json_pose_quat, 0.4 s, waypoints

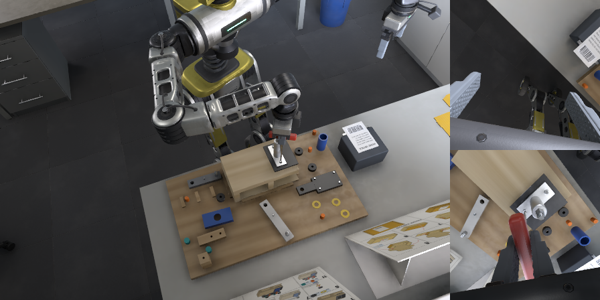R 441 -114 262, 0 0 -100, -63 78 0, 16. L 431 364 310, 1 0 -100, 17 -99 0, 110. Base. Camera 833 -533 1109, -47 27 -84, 62 78 -10
{"right": {"position": [0.441, -0.114, 0.262], "rotation": [0.000, -0.334, 0.943, -0.002], "gripper": 0.016}, "left": {"position": [0.431, 0.364, 0.310], "rotation": [0.001, 0.996, 0.085, 0.004], "gripper": 0.110}, "base": [0.000, 0.000, 0.000]}

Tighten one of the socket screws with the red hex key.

{"right": {"position": [0.441, -0.113, 0.260], "rotation": [0.000, -0.253, 0.967, -0.001], "gripper": 0.012}, "left": {"position": [0.431, 0.363, 0.310]}}
